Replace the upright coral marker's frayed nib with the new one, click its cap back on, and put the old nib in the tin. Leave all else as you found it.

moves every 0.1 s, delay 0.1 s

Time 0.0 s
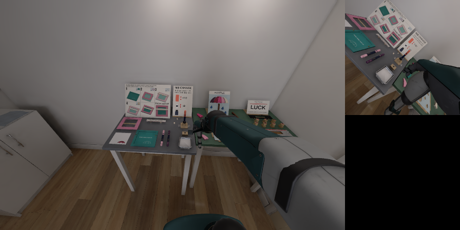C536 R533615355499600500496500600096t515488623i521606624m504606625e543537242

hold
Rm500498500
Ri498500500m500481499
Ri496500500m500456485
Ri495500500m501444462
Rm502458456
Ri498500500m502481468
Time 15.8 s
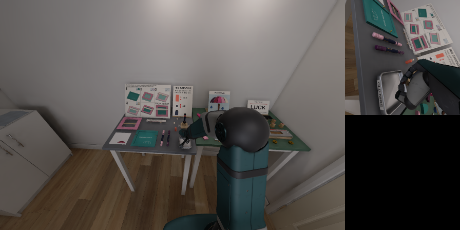C536 R522657386524596513453500588000t518536606i519554608m507545563e537543294

hold
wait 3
R500507500
R500514500
R500516500
R500512500t501506497i501495497
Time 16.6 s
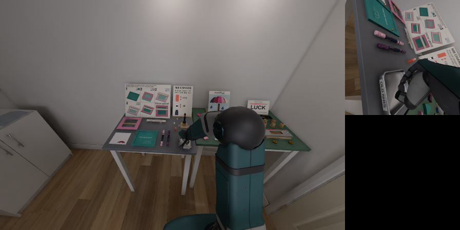C536 R522662386524596513453500588000t518536606i519554608m507545563e536544297

R500507500t500502499i500498499
Rt500499500i500501500
Rt500496501i500503500
Rt500495501i499504499
hold
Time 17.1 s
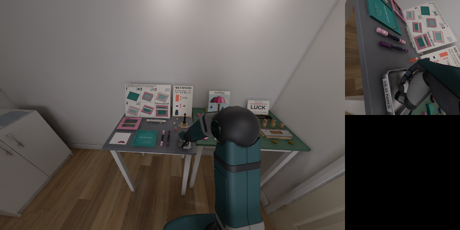C536 R522664386523596513453500588003t518532607i518557608m507545563e536545299

Rt500499500i499504500m500499503
Rt500502499m500499506
Ri500502500
Rm500500506
Rm500500506
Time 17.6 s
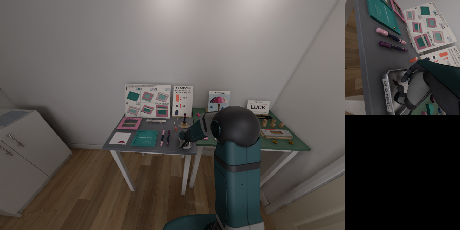C536 R522664386523596513453500588005t517533606i518561608m507543569e536545299

hold
hold
R501488502500501501500
R502476506499503502500
R503472514498506503500
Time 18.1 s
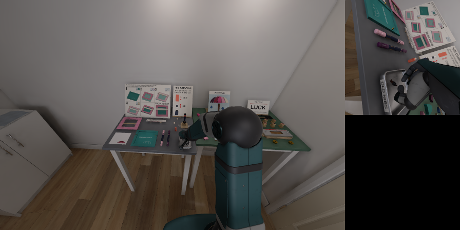C536 R523659387523597512454500589004t518533606i518561608m507543574e536544296

R504476523498507504500t500497501i499503500
R506487533498508505500
R507496538498509504500t500498500
R506503535499506503500i500501500
R505505527500503501500
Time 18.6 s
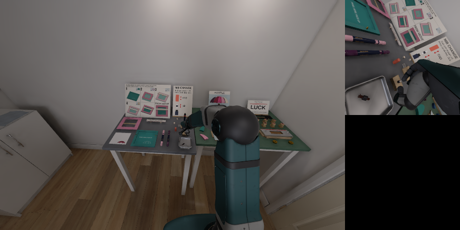C536 R525653403517598505467500594008t517530606i518564608m507543574e537548304

R503503514
R501501505
hold
hold
hold
hold
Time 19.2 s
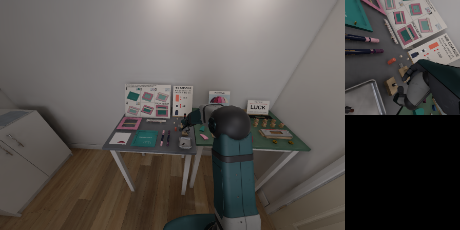C536 R526654407517598506468500595008t517530606i518564608m507543574e537550307

hold
R500509503
R499518505
R499521504
R499516502
R500509500
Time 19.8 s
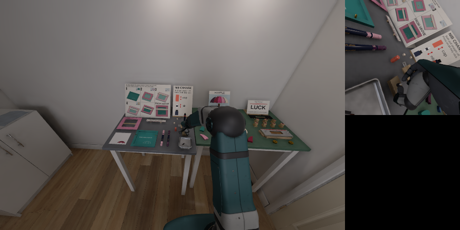C536 R525661409517598506468500595008t517530606i518564608m507543574e537553311

hold
hold
Rt500505500i500495500
hold
Ri501495500
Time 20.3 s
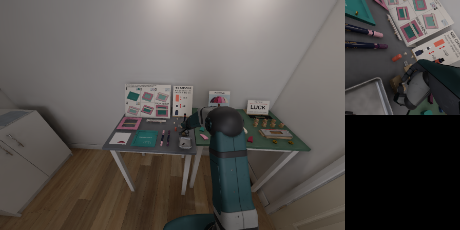C536 R525662408517598506468500595004t517534606i518561608m507543574e537553312

Ri501495499
Ri501495500
Rt500501500i500495500
Rt500499500i499500500
Rt500500499i500499498
